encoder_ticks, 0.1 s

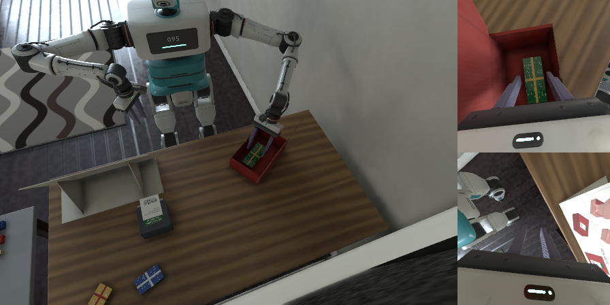R joints 109 63 -108 137 96 -79 17, 309 -212 153, 0 7 -100, 82 -57 -4, 36. L joints 75 64 -92 94 93 -49 -24, 535 282 53, 30 -36 -88, -77 -63 0, 70. Torso joints 356. Base. Camera 1098 -35 1042, -50 16 -85, 25 97 3
3290,2766,816,3611,3142,1150,2242,36,2903,2772,1004,3120,3112,1487,1769,70,356,0,0,2048

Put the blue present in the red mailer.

3290,2767,816,3611,3142,1150,2241,36,2950,2791,1037,3149,3129,1414,1787,70,356,0,0,2048
